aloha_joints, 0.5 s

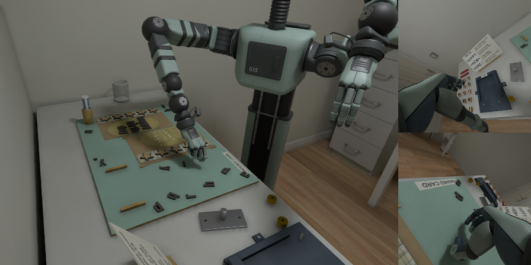R joints 107 34 41 109 12 -1 -89, 452 -86 30, -1 0 -100, 37 93 0, 19, tips 14 18 91, 14 61 92, 5 37 62, -8 34 55. L joints 153 52 53 104 70 -11 -40, 505 295 346, 0 0 -100, -100 0 0, 81, tips 13 10 103, 18 -89 104, 3 -89 105, -11 -90 102. Torso joints 745. Base. Camera 1115 298 584, -75 -43 -50, -52 85 5
[2.663, 0.901, 0.924, 1.823, 1.225, -0.192, -0.704, 1.00, 0.013, 0.010, 0.103, 0.018, -0.089, 0.104, 0.003, -0.089, 0.105, -0.011, -0.090, 0.102, 1.869, 0.600, 0.711, 1.906, 0.204, -0.017, -1.545, 0.23, 0.014, 0.018, 0.091, 0.014, 0.061, 0.092, 0.005, 0.037, 0.062, -0.008, 0.034, 0.055, 0.745, 0.000, 0.000, 0.000]

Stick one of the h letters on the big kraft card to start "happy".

[2.661, 0.905, 0.923, 1.832, 1.223, -0.186, -0.700, 1.00, 0.013, 0.010, 0.103, 0.018, -0.089, 0.104, 0.003, -0.089, 0.105, -0.011, -0.090, 0.102, 1.762, 0.309, 0.905, 1.709, 0.427, 0.289, -0.964, 0.24, 0.014, 0.018, 0.091, 0.014, 0.061, 0.092, 0.005, 0.037, 0.062, -0.008, 0.034, 0.055, 0.748, 0.000, 0.000, 0.000]
